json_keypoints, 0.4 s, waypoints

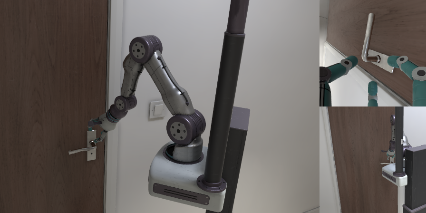R 448 -121 1110, 60 -19 -78, 36 -80 47, 49, tips 0 -31 123, 27 15 123, -27 15 123. Camera -112 1035 1741, 24 -90 -36, -96 -28 8
{"arm": {"points": [376.1, -98.4, 1203.4, 435.3, -93.4, 1093.6, 460.2, -148.7, 1126.1], "thumb": [0.0, -31.4, 123.1], "index": [26.8, 15.5, 123.3], "middle": [-26.8, 15.5, 123.3]}}

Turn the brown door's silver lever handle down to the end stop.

{"arm": {"points": [401.1, -80.5, 1152.0, 463.2, -84.1, 1043.7, 503.5, -116.5, 1090.2], "thumb": [0.0, -29.8, 123.2], "index": [25.8, 15.3, 123.3], "middle": [-25.8, 15.3, 123.3]}}
